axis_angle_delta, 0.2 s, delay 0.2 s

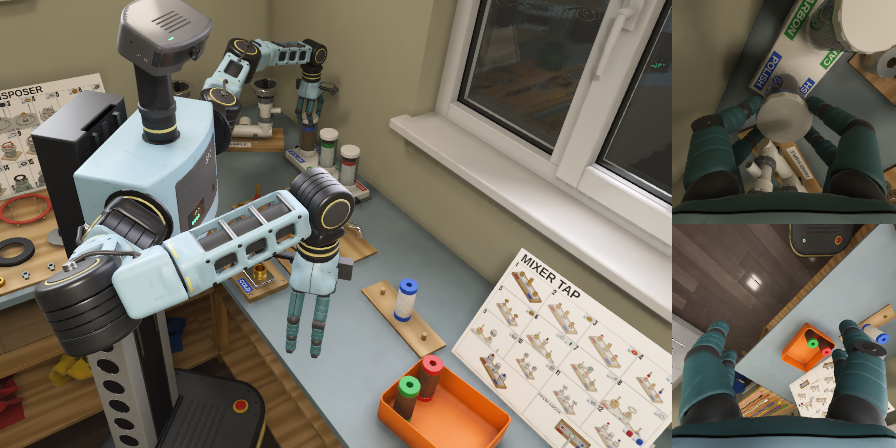R 400 -265 402, 0 0 -100, 0 100 0, 112, tips 19 -66 131, 19 66 131, -19 66 131, -19 -66 131. L 183 776 170, 0 0 -100, -18 -98 0, 42, tips 19 29 130, 19 -29 131, -19 -29 131, -19 29 131. Base. Camera 488 -850 1061, -9 77 -63, 98 17 8

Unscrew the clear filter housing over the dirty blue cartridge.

right position: 0.0 0.0 0.0
left position: 0.1 -0.1 0.1; rotation: 0.00 -0.01 1.00 59.2; gripper: 2.7; thumb: -0.1 -2.1 -0.7; index: 0.0 3.3 -1.3; middle: 0.0 3.2 -1.2; ring: 0.0 -3.2 -1.2
base: 0.0 0.0 0.0
